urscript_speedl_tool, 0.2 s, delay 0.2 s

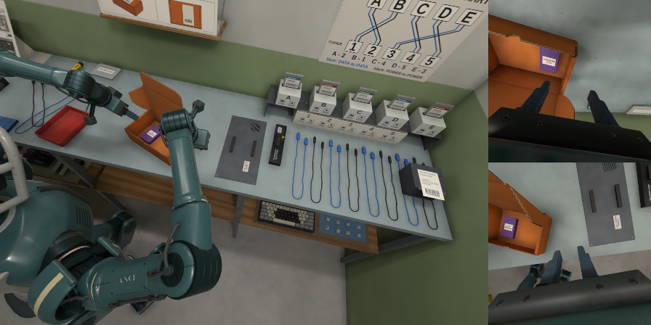R -110 596 413, 4 93 37, 99 1 -14, 30. L -386 653 588, 19 91 36, -86 -2 51, 71. Base. Camera 779, 7 86 51, 100 -8 0

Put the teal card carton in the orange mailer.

speedl(in_tool([0.000, 0.000, 0.000, 0.00, 0.00, 0.00]), a=5) # right
rq_move(186) # right
speedl(in_tool([-0.051, 0.189, 0.001, -0.13, -0.28, -0.19]), a=5) # left
rq_move(89) # left
set_base([0.000, 0.000, 0.00])
